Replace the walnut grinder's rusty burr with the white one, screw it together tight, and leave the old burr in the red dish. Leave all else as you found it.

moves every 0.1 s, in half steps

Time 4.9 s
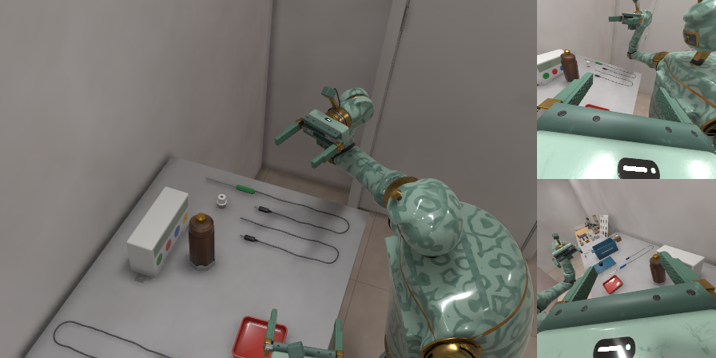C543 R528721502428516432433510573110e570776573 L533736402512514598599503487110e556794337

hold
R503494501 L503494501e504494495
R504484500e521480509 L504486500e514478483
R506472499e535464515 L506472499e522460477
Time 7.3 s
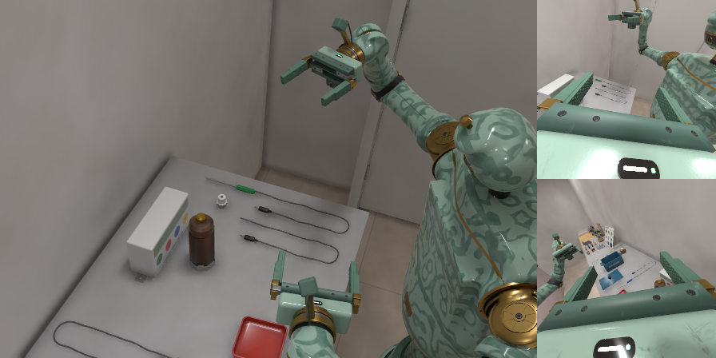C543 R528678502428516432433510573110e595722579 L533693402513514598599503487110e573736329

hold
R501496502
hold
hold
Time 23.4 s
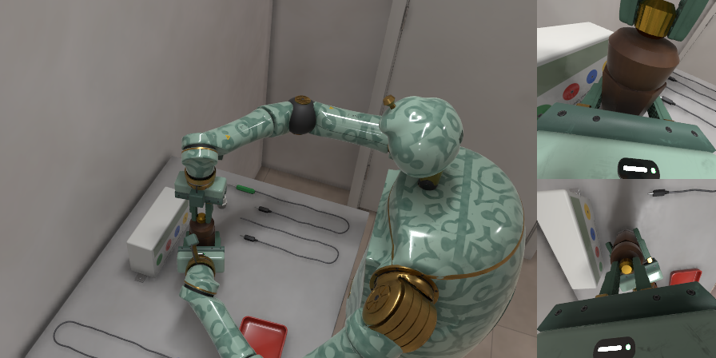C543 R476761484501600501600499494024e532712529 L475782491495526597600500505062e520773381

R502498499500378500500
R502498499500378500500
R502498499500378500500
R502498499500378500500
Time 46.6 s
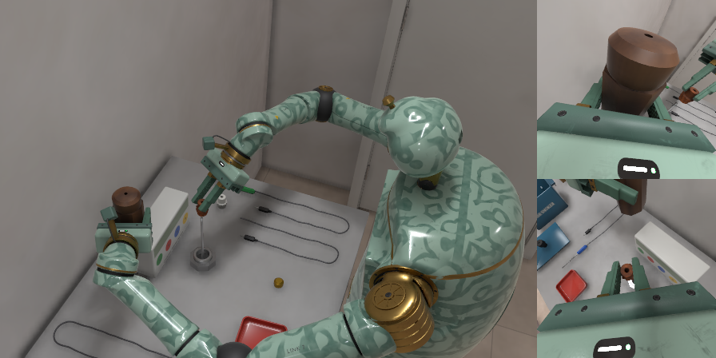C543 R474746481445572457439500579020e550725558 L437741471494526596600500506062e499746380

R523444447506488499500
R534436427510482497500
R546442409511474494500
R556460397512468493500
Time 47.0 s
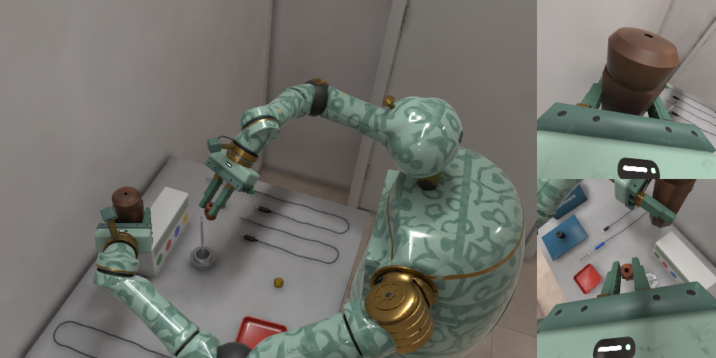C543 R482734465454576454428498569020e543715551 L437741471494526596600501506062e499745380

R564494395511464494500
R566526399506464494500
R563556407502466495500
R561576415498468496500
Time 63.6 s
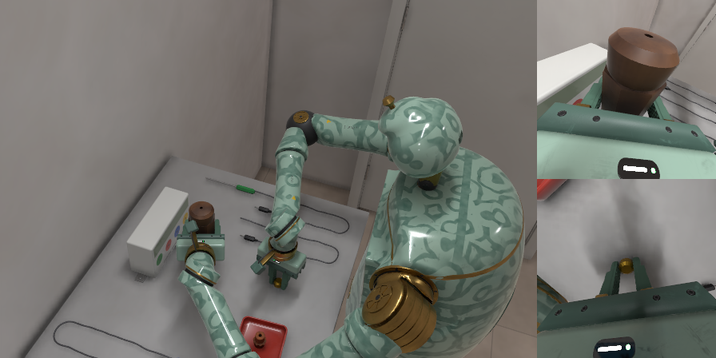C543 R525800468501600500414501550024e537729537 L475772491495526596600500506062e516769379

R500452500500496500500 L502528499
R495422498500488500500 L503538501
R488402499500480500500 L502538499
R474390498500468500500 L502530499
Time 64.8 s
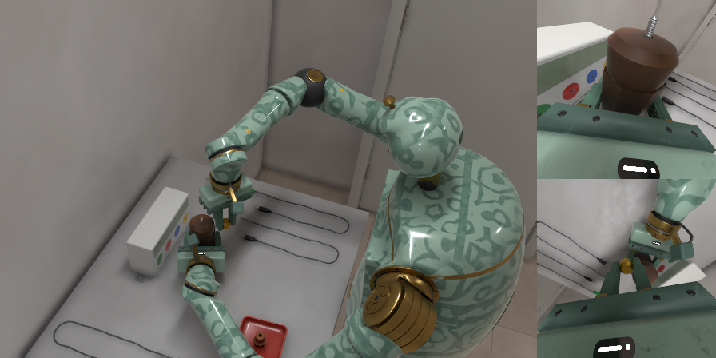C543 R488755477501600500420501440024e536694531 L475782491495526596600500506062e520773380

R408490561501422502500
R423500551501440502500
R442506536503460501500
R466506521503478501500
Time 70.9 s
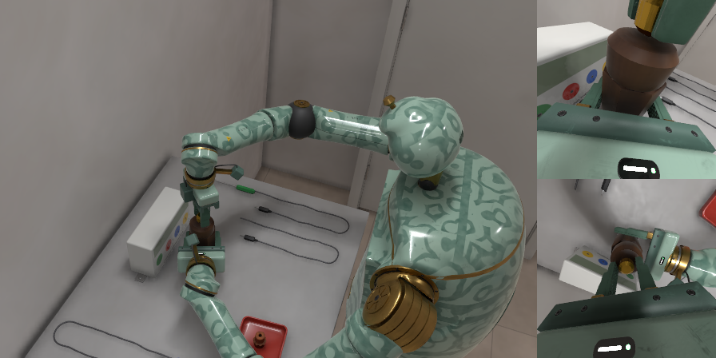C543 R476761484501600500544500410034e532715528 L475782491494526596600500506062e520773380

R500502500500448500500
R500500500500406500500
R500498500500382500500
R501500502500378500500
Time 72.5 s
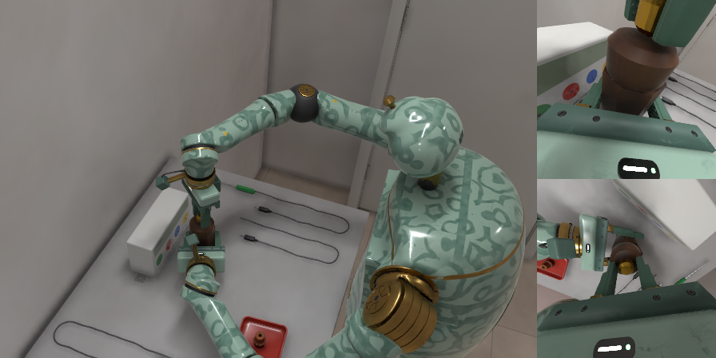C543 R476761484501600501442500581034e533703528 L475782491495526596600500506062e520773380

R502498499500378500500
R501500502500378500500
R500500500500378500500
R500498500500380500500
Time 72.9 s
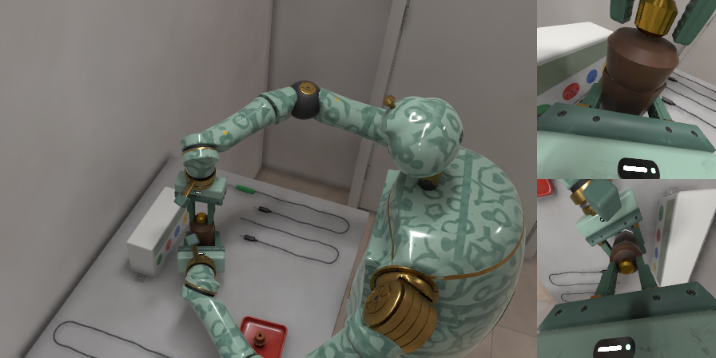C543 R476761484501600501400500507034e533700527 L475782491495526596600500506062e520773380

R500498500500380500500
R501500502501378497500
R500500500501378497500
R500498500500386500500
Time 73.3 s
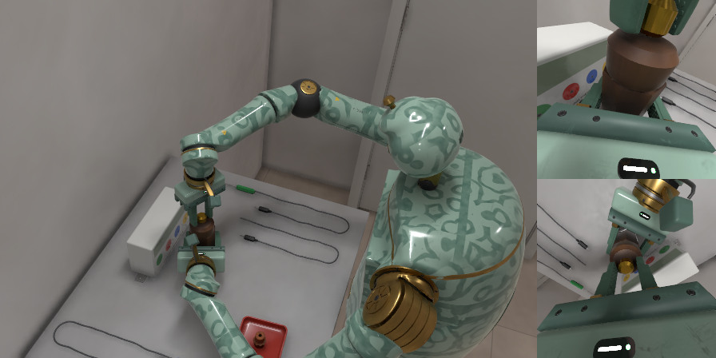C543 R476761484501600501431501428034e533698526 L475782491495526596600500506062e520773380

R502498499500424500500
R501500502500474500466
R500500500500542500500
R500500500500594500500e500512504
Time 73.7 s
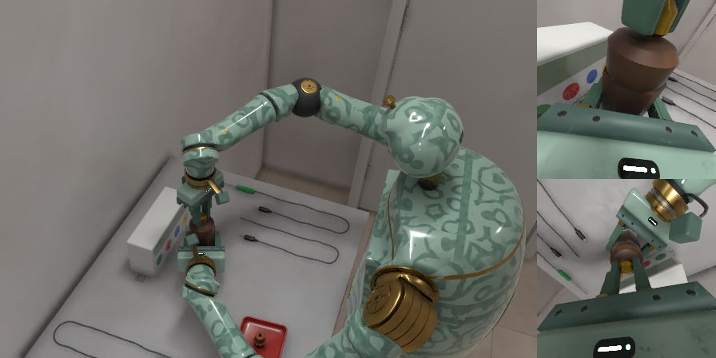C543 R476761484501600501432501427022e533697526 L475782491494526596600500506062e520773381

R500500500500618500500
R500500500500622500500
R500500500500624500500
R500500500501624502500
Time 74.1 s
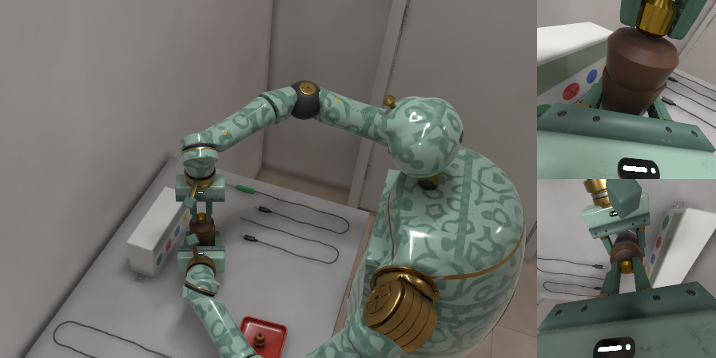C543 R476761484501600501400501507022e533700527 L475782491494526596600500506062e520773381

R500500500501622502500
R500500500501622502500
R500500500501622502500
R500500500501624502500e497518504
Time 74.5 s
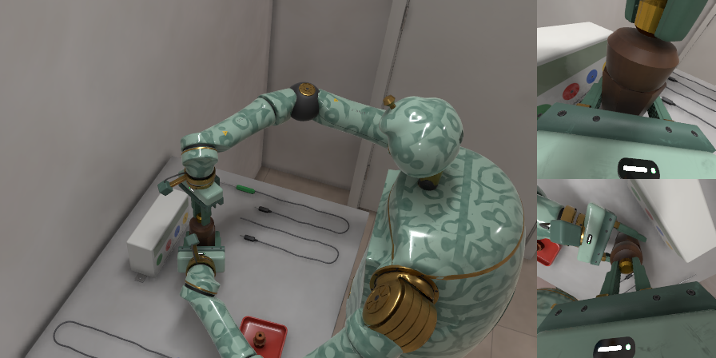C543 R476761484501600500442501581022e533701527 L475782491494526596600500506062e520773380

R500500500501624502500
R500500500501622502500
R500502500501622502500
R500502500501622502500
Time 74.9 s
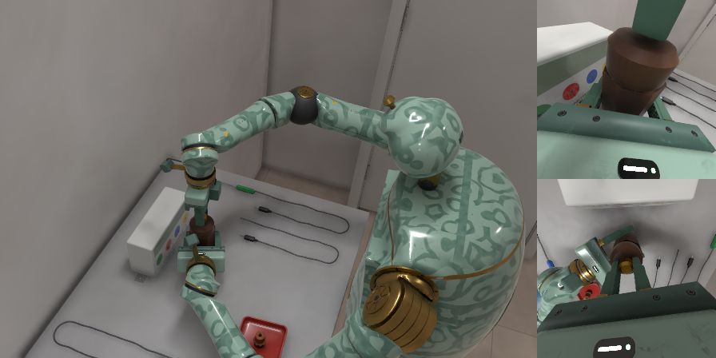C543 R476761484501600500526500596022e533705528 L475782491494526596600500506062e520773380

R500502500501624502500
R500502500501624502500
R500502500501622502500
R498502501500622500500
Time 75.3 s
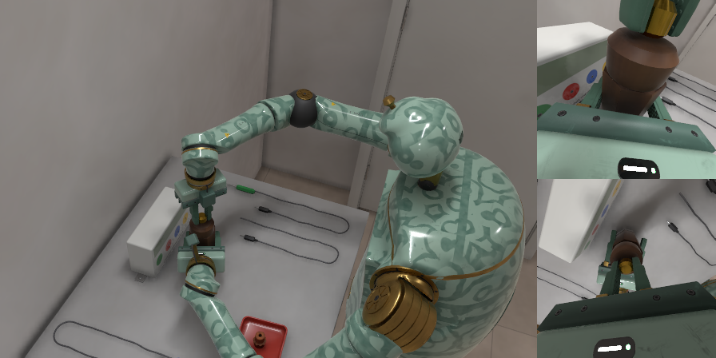C543 R476761484501600500591499541022e532707528 L475782491494526596600500506062e520773380

R498502501500622500500
R500502500501624502500e497526499
R500502500501624502500
R500502500501622502500
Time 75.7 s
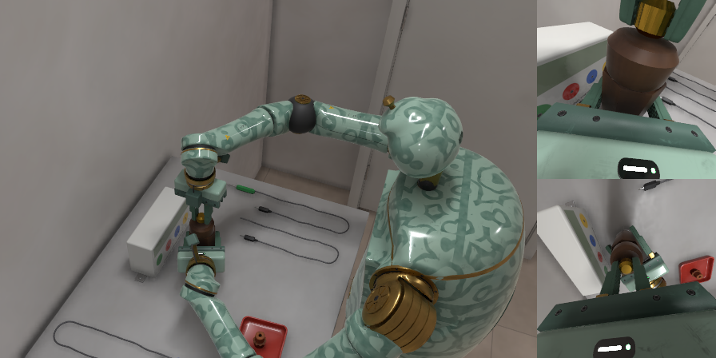C543 R476761484501600501589499454022e532711528 L475782491495526596600500506062e520774380

R500502500499622503500
R500502500499614503500
R498502501500574500500
R500502500500530500500
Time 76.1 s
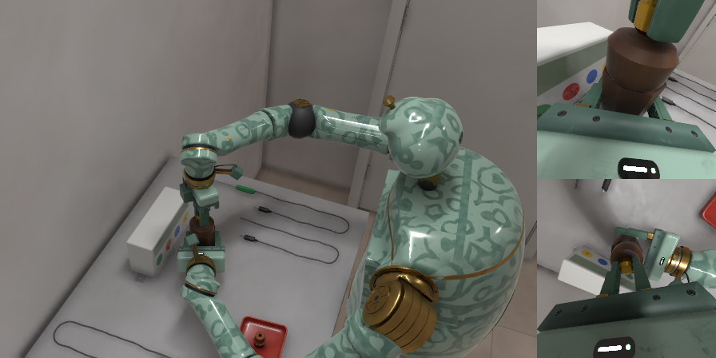C543 R476761484501600500543500410022e532715528 L475782491494526596600500506062e520774380

hold
hold
R500502500500496500512
R500502500500484500500
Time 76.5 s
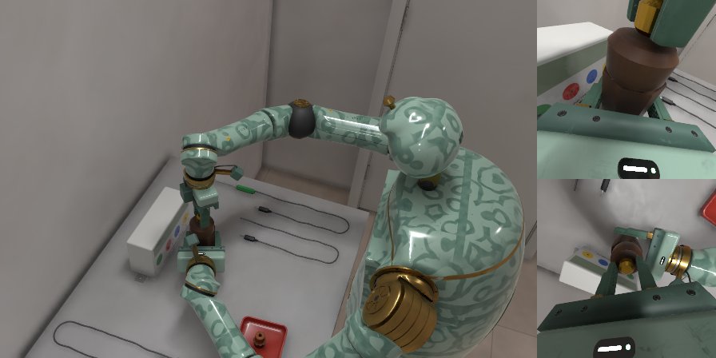C543 R476762484501600500543500410034e532715528 L475782491495526596600500506062e520774380

R500500500500444500500
R500498500500404500500
R500498500500384500500
R500500500500380500500
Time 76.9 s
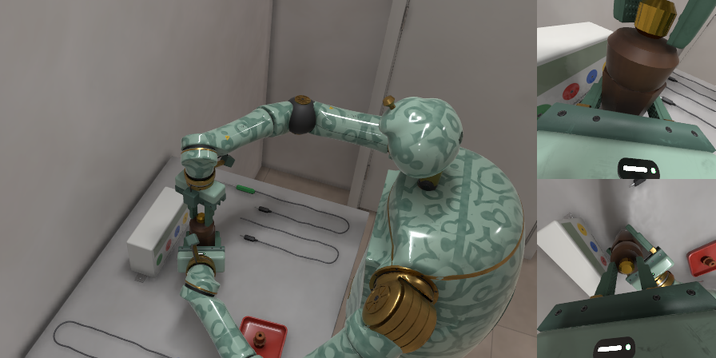C543 R476761484501600501590499457034e532712528 L475782491495526596600500506062e520774380

R501500502500378500500
R501498502500378500500
R500498500500378500500
R500498500500380500500
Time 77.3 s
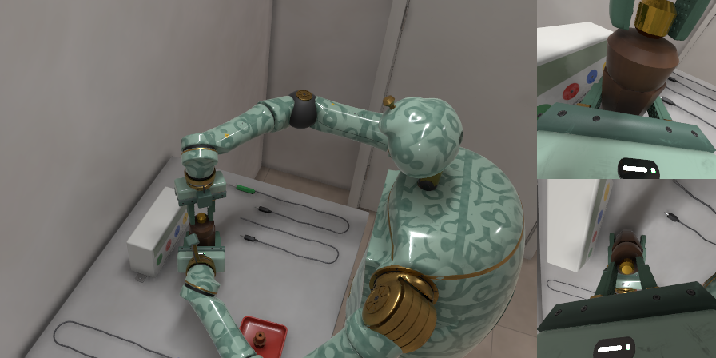C543 R476762484501600500591499542034e532708528 L475782491495526596600500506062e520774380

R502500499500380500500
R502498499500378500500e499492498
R500498500500378500500
R500500500500378500500
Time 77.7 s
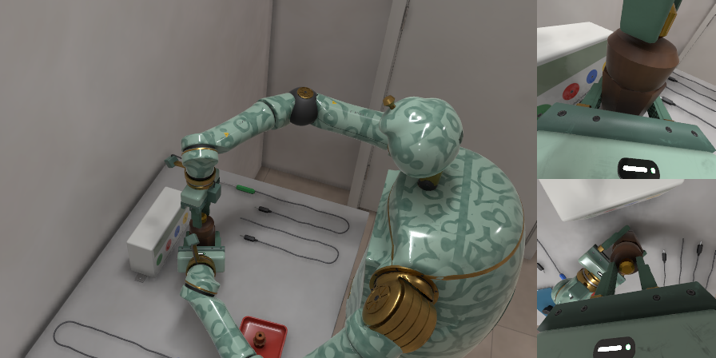C543 R476761484501600500525500597034e533705528 L475782491495526596600500506062e520773380

R501500502500378500500
R500498500500378500500
R500498500500380500500
R500500500500380500500
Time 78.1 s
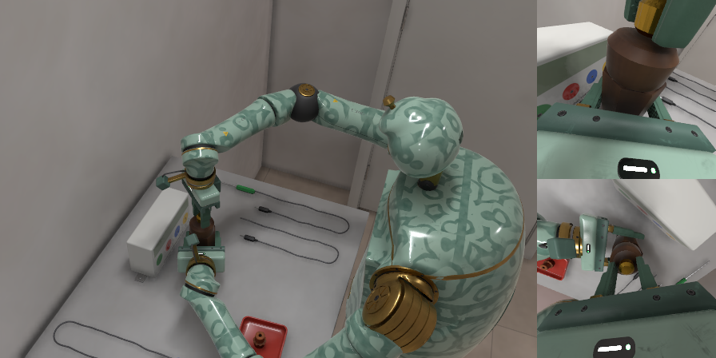C543 R476761484501600500442500581034e533702528 L475782491495526596600500506062e520773380

R501500502502378499500
R502500499502378499500
R502498499500378500500
R500498500499378498500
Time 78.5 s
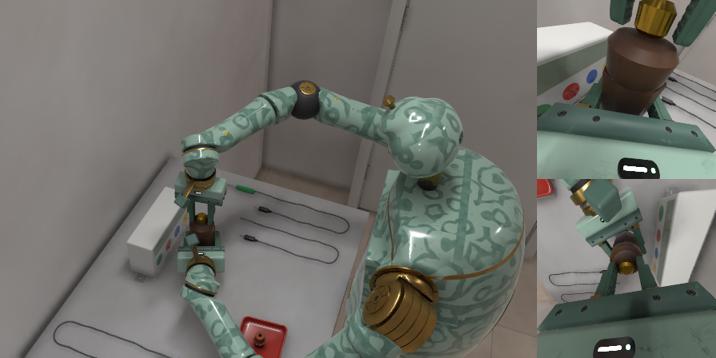C543 R476761484500600501400500507034e533700527 L475782491495526596600500506062e520773380

R501498502499380498500
R500500500500380500500
R500500500500378500500
R500500500500386500500
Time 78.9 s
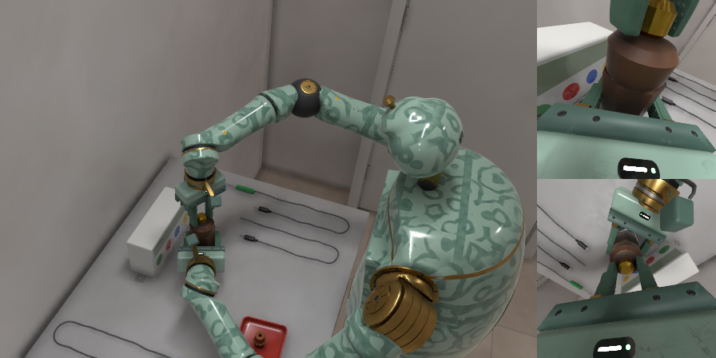C543 R476761484501600500431501428034e533698527 L475782491495526596600500506062e520773380

R500498500500424500500
R501498502500474500466
R500500500500540500500
R502500499500594500500e499510503
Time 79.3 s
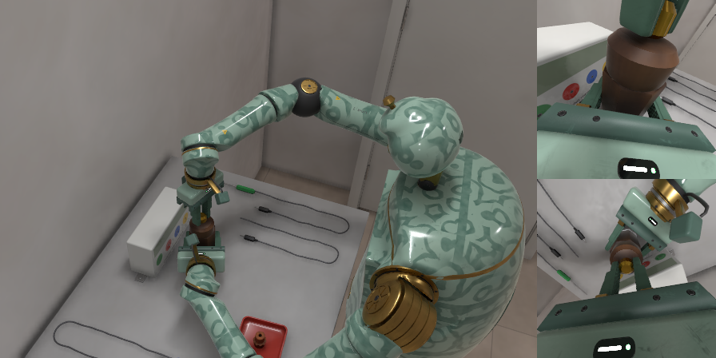C543 R476761484501600500432501427024e533698527 L475782491494526596600500506062e520773380

R502500499500618500500
R500500500500624500500
R500500500500624500500
R500500500500622500500
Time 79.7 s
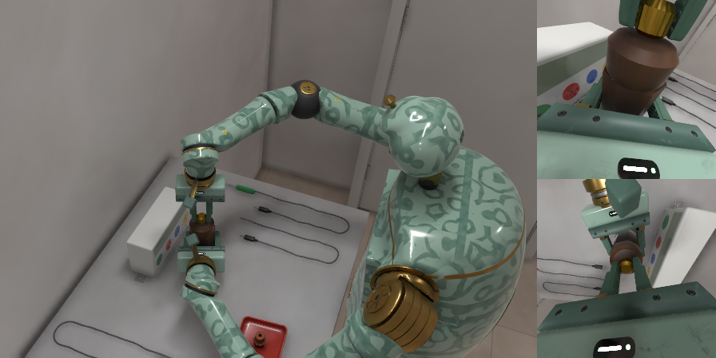C543 R476761484501600501400501507024e533699527 L475782491494526596600500506062e520773381

R499500498500622500500
R499500498500624500500e500516504
R499500498501624502500
R500500500499622503500
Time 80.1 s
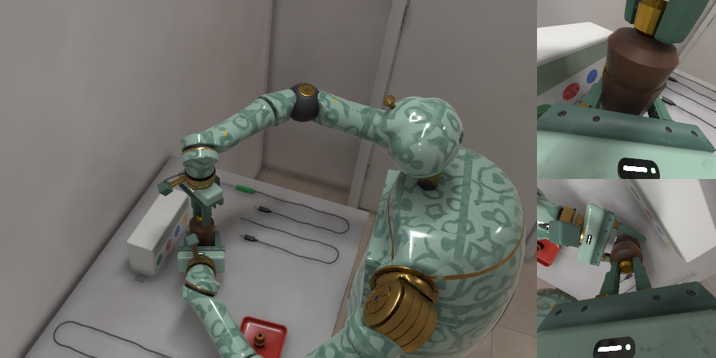C543 R476761484501600501442500582024e533702527 L475782491494526596600500506062e520773380

R500500500499622503500
R497500499501622502500
R497500499500624500500
R500502500500624500500
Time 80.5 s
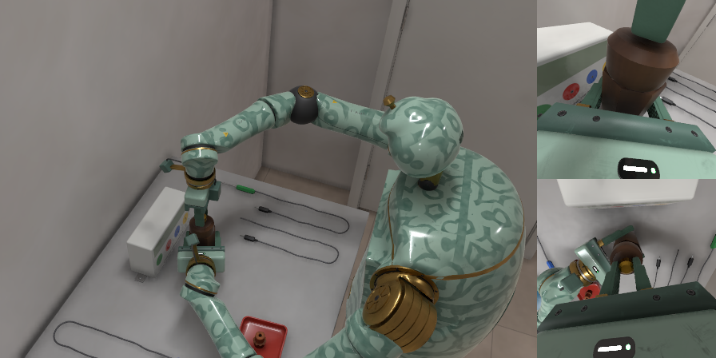C543 R476761484501600500527499596023e533704528 L475782491494526596600500506062e520773381

R500502500501622502500
R498502501501622502500
R498502501500624500500e498522501
R498502501500624500500
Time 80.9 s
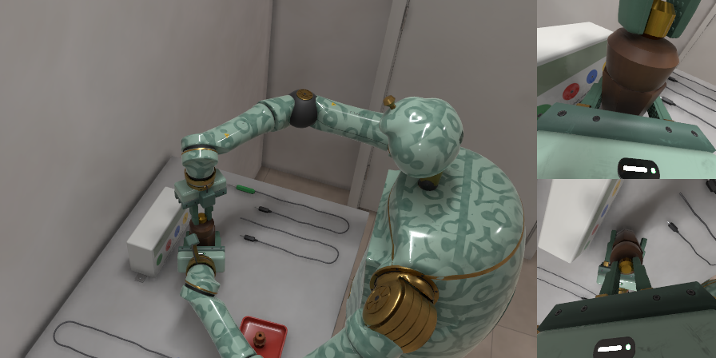C543 R476761484501600501592499540023e532707528 L475782491494526596600500506062e520773381

R498502501501622502500
R498502501501622502500
R498502501499622503500
R501502502499624503500
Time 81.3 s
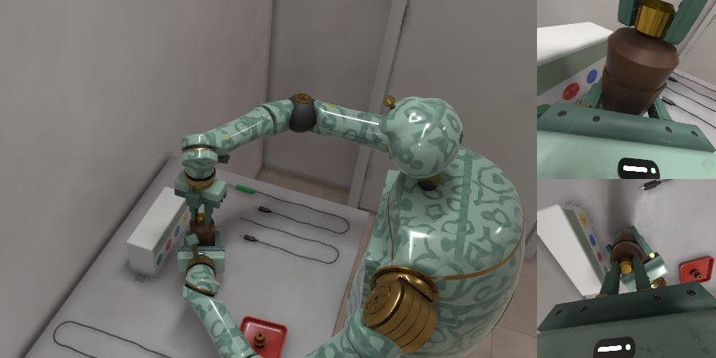C543 R476761484501600501589499455023e532711528 L475782491494526596600500506062e520774380

R501502502500624500500
R500502500500614500500e501526497
R500502500500574500500
hold
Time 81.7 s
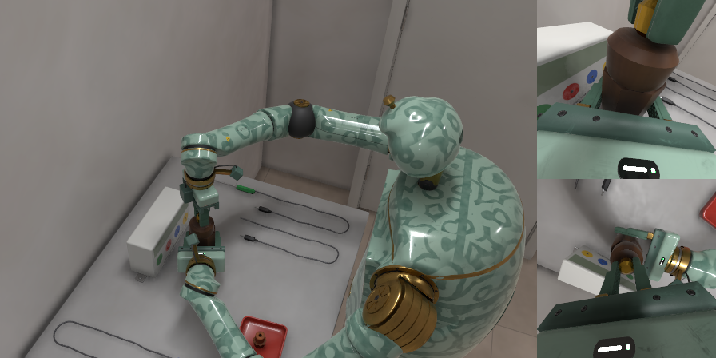C543 R476761484501600501543500410023e532715528 L475782491494526596600500506062e520773381

hold
hold
R501502502500496500511
R501502502500486500500
R500500500500446500500
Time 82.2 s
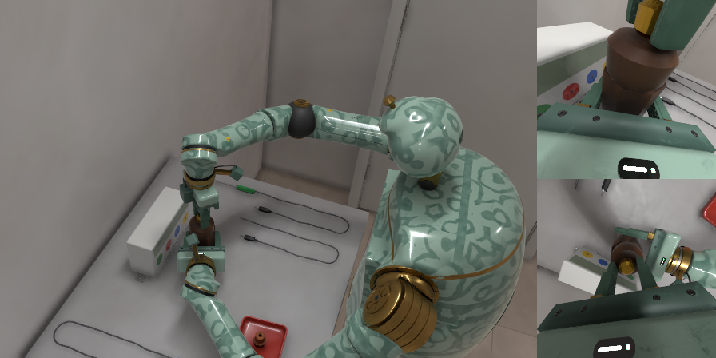C543 R476762484501600501546500411034e532715528 L475782491494526596600500506062e520773381

R500498500500404500500
R502498499500382500500
R502498499500380500500
R500498500500380500500
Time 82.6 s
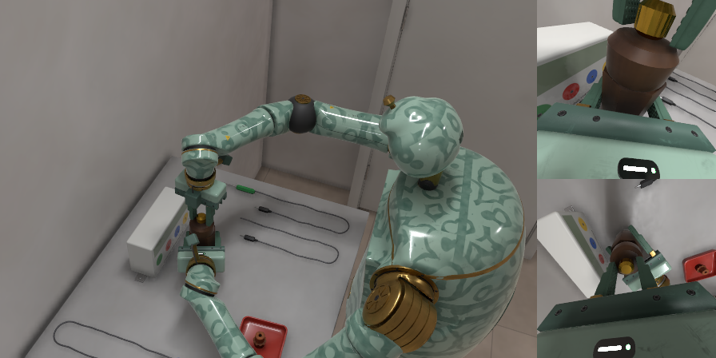C543 R476762484501600501594500467034e532711528 L475782491494526596600500506062e520773381

R500500500500378500500
R500500500500378500500
R501498502500378500500
R501498502500378500500
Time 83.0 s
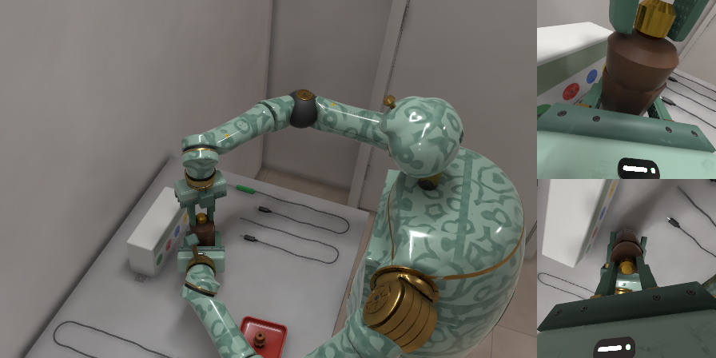C543 R476762484500600500585499552034e533707529 L475782491494526596600500506062e520773381

R500500500502378499500
R500498500502380499500
R502498499499380498500e499496498
R500498500499378498500
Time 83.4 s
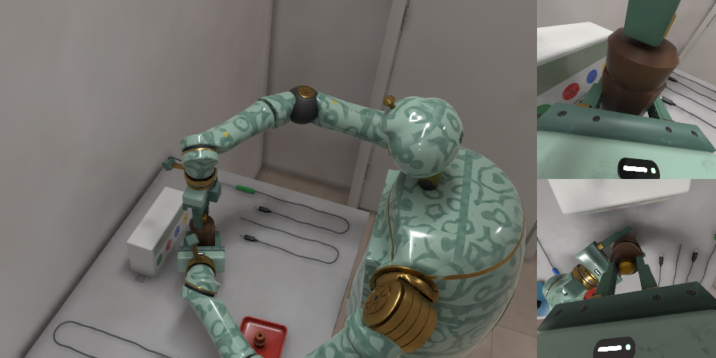C543 R476761484501600501515499599034e533704528 L475782491494526596600500506062e520773381

R500500500500378500500
R500498500500378500500
R502500499500378500500
R500498500500378500500
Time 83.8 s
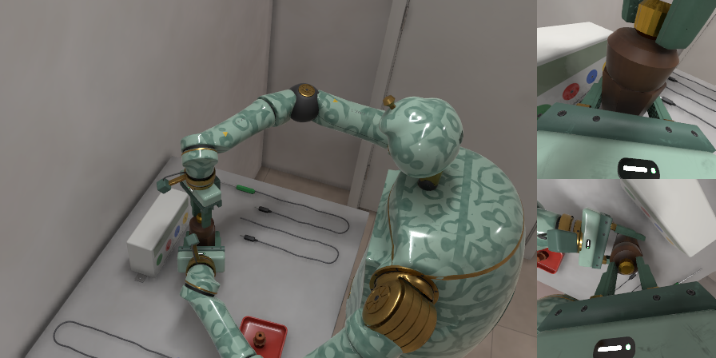C543 R476762484501600501433500574034e533702528 L475782491494526596600500506062e520773381

R500500500500378500500
R500500500499380498500
R502498499499380498500
R500498500500378500500
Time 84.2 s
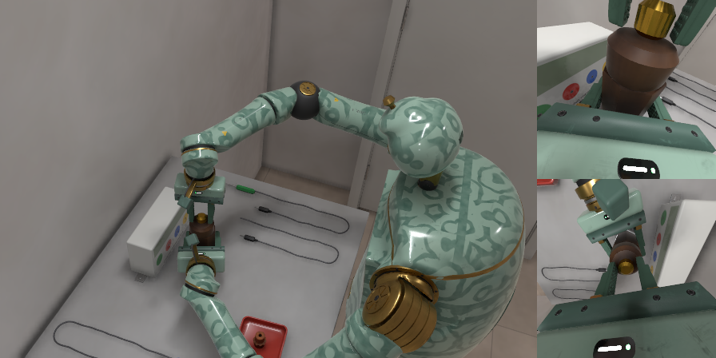C543 R476762484501600500400501496034e533700527 L475782491494526596600500506062e520773381

R501500502500386500500
R502500499500424500500
R500500500500474500466
R500498500500536500500
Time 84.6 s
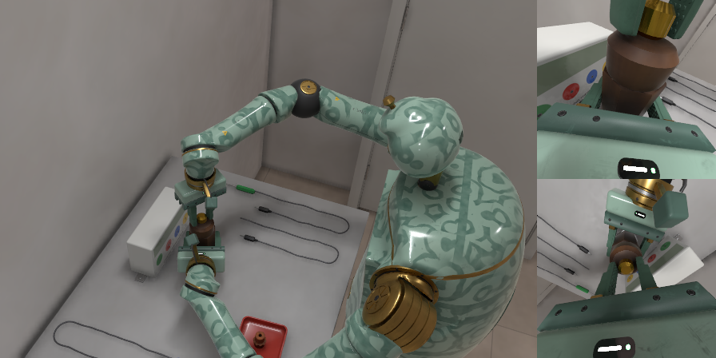C543 R476762484501600500417501444023e533698527 L475782491494526597600500506062e520773381

R500500500500586500500
R500500500500608500500
R500500500500612500500
R500500500500614500500e500514504
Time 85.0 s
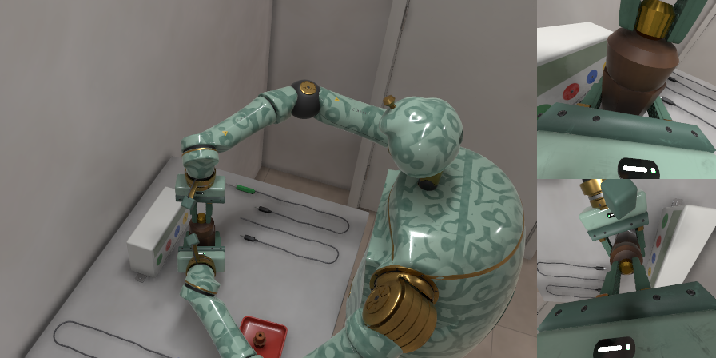C543 R476762484501600501401501510022e533699527 L475782491494526596600500506062e520773381

R500500500500614500500
R500500500500612500500
R500500500500612500500
R500500500500612500500
